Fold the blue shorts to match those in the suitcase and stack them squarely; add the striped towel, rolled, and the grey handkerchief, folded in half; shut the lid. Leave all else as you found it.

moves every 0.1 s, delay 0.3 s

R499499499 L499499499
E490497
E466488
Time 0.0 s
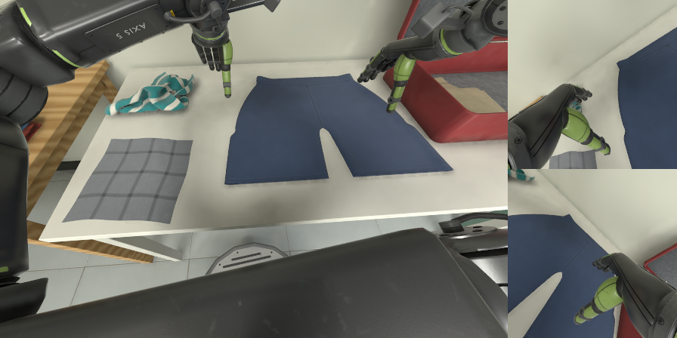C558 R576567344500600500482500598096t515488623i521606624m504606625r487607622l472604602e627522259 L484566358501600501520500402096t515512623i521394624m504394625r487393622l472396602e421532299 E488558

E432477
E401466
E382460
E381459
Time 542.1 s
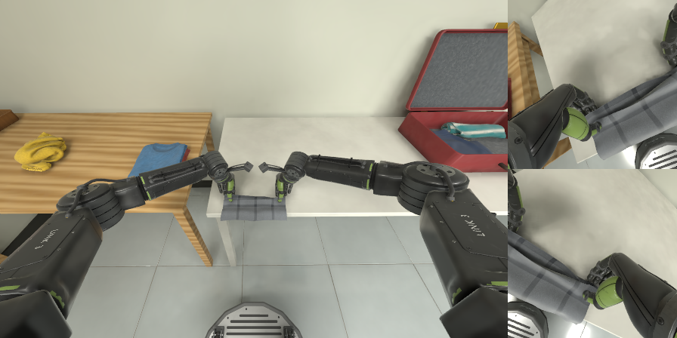C546 R529652357494595470499530595023t515527625i521565625m504566625r488566621l473568609e590573302 L479652357507595469501469405024t515473624i521434625m504434626r488434621l472431610e417585300 E500546

R500484500509500500500t500496500i500504500m500504500r500504500l500504500 L500483501508500500500t500504500i500496500m500497500r500496500l500496500e491492499
R500478500511500500500 L500478500511500500500
R501478499512500500500t500497500i500503500m500503500r500503500l500503500 L500478498513500500500t500503500i500497500m500497500r500497500
R500485495514500500500 L500486495514500500500r500499500
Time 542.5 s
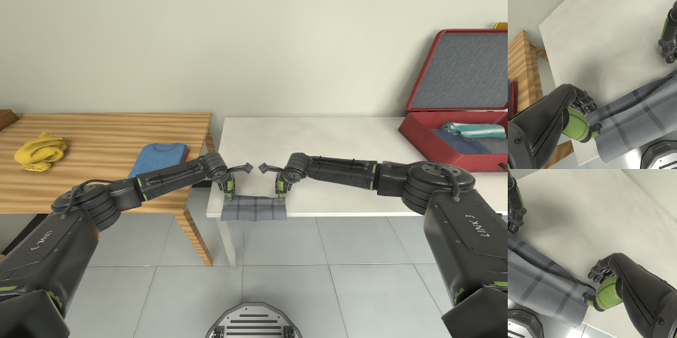C546 R529650358494597476500524597030t515524625i521569625m504570625r488570621l472572609e591572302 L479649358506597475500475403030t515476624i521430625m504430625r488430621l472428610e416585299 E500546

R500494491516500500500t500498500i500502500r500502500 L499494491516500500500t501502500m500498500r500499500l500498500
R500499485518500500500m500501500l500501500 L500499485518500500500i500499500r500499500
R500499480519500500500t500498500m500502500l500502500e513513488 L501499480518500500500t500502500i500498500m500499500r500498500
R501499476518500500500i500501500r500501500e511514488 L500499477518500500500m500499500
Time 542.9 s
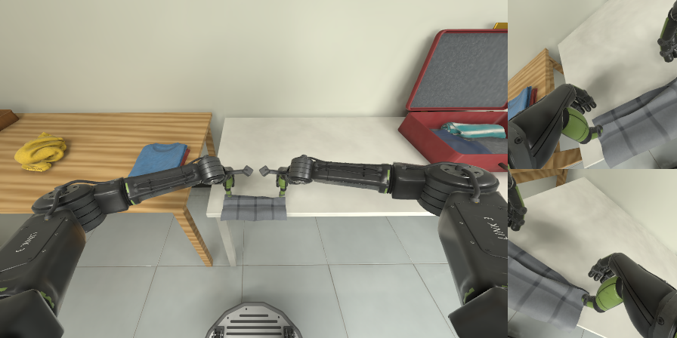C546 R529642358494600496500504600037t515521625i521573625m504573625r487573621l472576609e597570300 L479642358506600495500495400037t514479624i521427625m504427625r488427621l472425610e410582298 E500546

R501499475518500500500t500498500i500502500r500502500e509517488 L500499475518500500500t500502500m500498500r500498500l500498500
R500500475518500500500m500501500r500501500l500501500e506520488 L500500475518500500500i500499500
R500501476518500500500m500501500r500502500l500502500e504521488 L500501476518500500500t500502500i500499500m500498500
R500501478518500500500i500501500m500501500r500501500e502521489 L500501477518500500500i500499500m500499500r500499500
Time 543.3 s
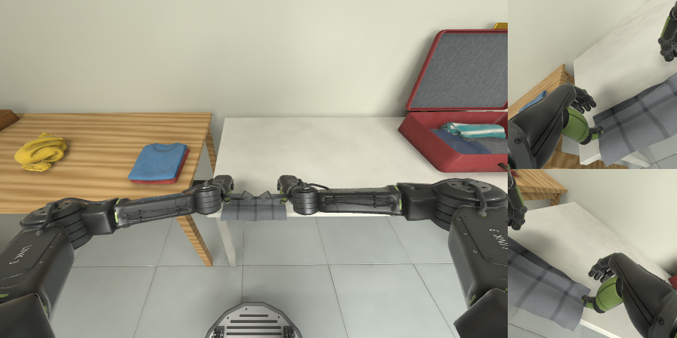C546 R529642350494597523500476597041t515519625i521574626m504575625r487575621l472577609e602575295 L478642351506597523500523403040t515481624i521425625m504426625r488425621l472423610e404588291 E500546

R501502480518500500500t500497500i500503500m500503500r500503500l500503500e499521490 L500502480518500500500t500503500i500497500m500497500r500497500l500497500
R501505482516500500500 L500504483516500500500m500498500
R500509485514500500500t501496500i500504500m500504500r500504500l500504500 L500509485514500500500t500504500i500496500m500496500r500496500l500496500
R500517487513501500500 L500517487513500500500e506515490
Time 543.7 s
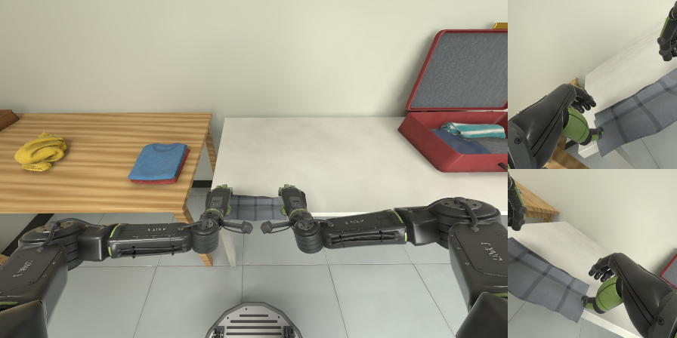C546 R529642341493585552500448585044t514517625i521577626m504577625r487577621l472580609e604586289 L479641341506586551500552414045t515483624i521423625m504423626r487423621l472421610e401597283 E500546

R500523489512501500500t500496500i500503500m500504500r500504500l500503500 L500522489512500500500t500504500i500496500m500497500r500496500l501497500e509516491
R500526491511500500500t500497500i500502500 L500525491511500500500m500498500e511517491
R500525493509500500500 L500525493509500500500e511516492
R500515496505500500500 L500515496506500500500
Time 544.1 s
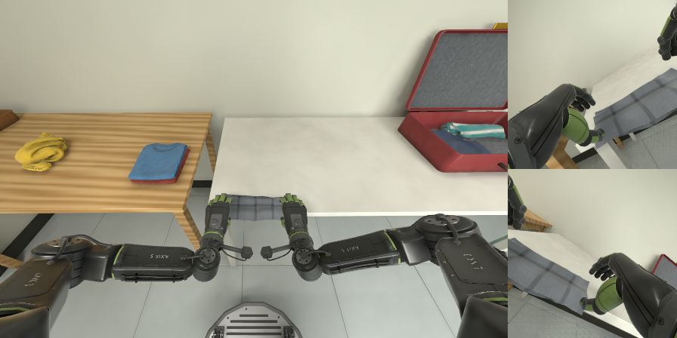C546 R529648336493573568500432573053t515513625i521581626m504581626r487582621l472584609e601596285 L479648336507574567500568426053t515487624i521419625m504419626r487418621l472416610e404604278 E500546

hold
hold
hold
R501503501503500499500t500499500i500501500m500501500r500501500l500501500 L500503501502500500500t500501500i500499500m500499500r500499500l500499500
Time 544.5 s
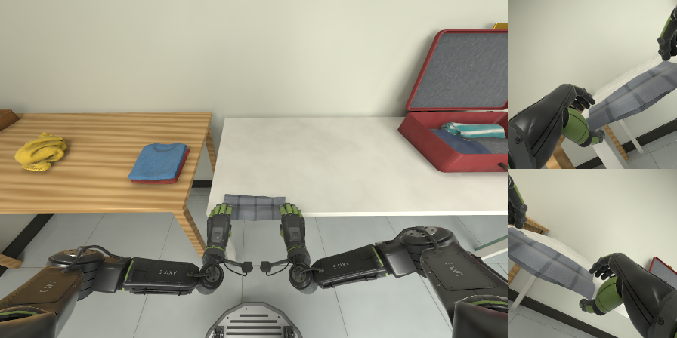C546 R529655335493567574500426567056t515511625i521582626m504583625r487583621l472585609e598601283 L479654335507567574500574433056t515489624i521417625m504418625r487417621l473415610e407609276 E500546

R501507503505500499500t500498500i500502500m500502500r500502500l500502500 L500507503504500500500t500502500i500498500m500498500r500498500l500498500
R500508504506500500500i500502500 L500509504506500500500
R500506505506500500500t500498500i500502500l501502500 L500507505506500500500t500502500m500498500l500498500
R500504506505500500500 L500503506505500500500i500499500
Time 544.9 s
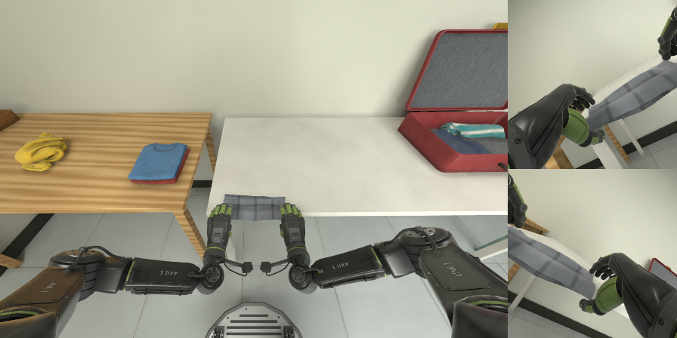C546 R529656336494564576499424564058t515511625i521583626m504584625r487584621l472586609e596603283 L479656336507565576500576435058t515490624i521417625m504417625r487416621l473414610e408610275 E500546

R500502507504500500500i500501500m500501500r500501500 L500501508504500500500r500499500
R499500508 L500500509
R499499509501500500500t500499500i500501500m500501500 L500499509502500500500t500501500i500499500m500499500
R500498509502500500500 L500498508
